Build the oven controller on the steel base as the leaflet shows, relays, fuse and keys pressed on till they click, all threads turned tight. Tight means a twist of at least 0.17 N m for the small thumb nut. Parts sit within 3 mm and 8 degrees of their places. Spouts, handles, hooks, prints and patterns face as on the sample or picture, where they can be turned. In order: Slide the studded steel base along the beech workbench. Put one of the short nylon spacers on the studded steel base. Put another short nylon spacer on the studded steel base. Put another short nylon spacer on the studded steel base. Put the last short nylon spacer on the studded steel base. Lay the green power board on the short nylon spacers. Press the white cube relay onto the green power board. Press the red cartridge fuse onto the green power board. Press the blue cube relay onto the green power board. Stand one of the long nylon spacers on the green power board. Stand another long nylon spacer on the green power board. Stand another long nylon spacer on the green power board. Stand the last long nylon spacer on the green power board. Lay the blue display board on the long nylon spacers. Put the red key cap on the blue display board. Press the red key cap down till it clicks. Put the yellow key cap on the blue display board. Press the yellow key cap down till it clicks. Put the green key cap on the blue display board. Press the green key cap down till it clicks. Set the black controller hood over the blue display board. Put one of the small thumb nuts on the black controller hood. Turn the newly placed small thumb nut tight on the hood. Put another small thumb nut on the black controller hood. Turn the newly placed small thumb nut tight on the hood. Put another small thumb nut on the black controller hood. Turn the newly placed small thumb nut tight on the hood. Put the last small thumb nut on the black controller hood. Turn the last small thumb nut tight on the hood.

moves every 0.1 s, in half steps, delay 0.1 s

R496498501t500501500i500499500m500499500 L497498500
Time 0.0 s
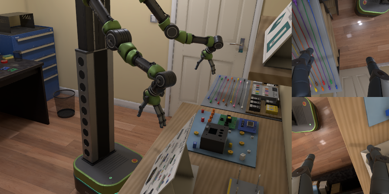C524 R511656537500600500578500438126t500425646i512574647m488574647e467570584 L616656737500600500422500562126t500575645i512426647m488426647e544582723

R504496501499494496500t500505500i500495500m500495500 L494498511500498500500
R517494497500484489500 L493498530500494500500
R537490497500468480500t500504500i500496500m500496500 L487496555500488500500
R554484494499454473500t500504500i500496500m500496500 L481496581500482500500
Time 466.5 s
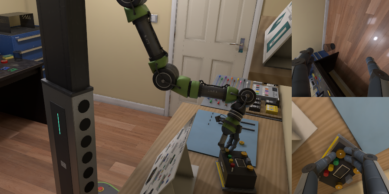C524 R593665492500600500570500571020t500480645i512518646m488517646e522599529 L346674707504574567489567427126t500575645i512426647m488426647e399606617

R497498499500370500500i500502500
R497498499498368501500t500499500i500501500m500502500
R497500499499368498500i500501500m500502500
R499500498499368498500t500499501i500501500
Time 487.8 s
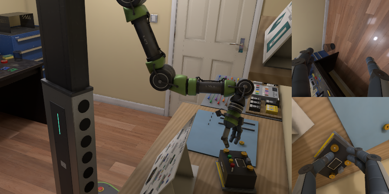C524 R600658495511599498579493561031t500475645i512523646m488524646e526597528 L345674707504574567489567427126t500575645i512426647m488426647e399606617

R584530526511588480500
R566528532513596481500m500500501
R542524539517600488500
R524520543519602494500
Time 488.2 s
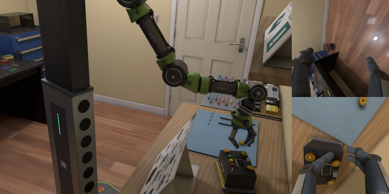C524 R614663500520598495597480512032t500475646i512524646m488524647e538590526 L346674707504574567489567427126t500575645i512426647m488426647e399606617

R508514546520602504500
R500512548520600511500
R496510549519598513500
R494512548517594516500
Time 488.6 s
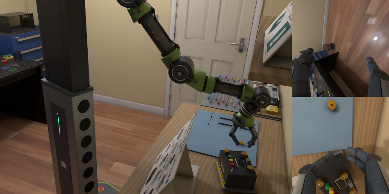C524 R616666508515599495587485453032t500475646i512524646m488524647e542587524 L345674707504574567489567427126t500575645i512426647m488426647e399606617

R494510548513590515500
R493510546513586515500
R498512547510586512500
R503512545507586510500
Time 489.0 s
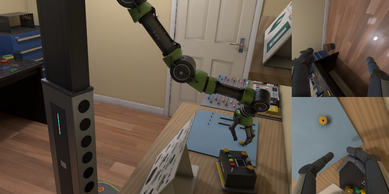C524 R615668517504600498550496414032t500475646i512524646m488524647e542587524 L346674707504574567489567427126t500575645i512426647m488426647e399606617

R515514541504586505500
R521514540503586501500
R526516538502588499500
R528518537502590499500
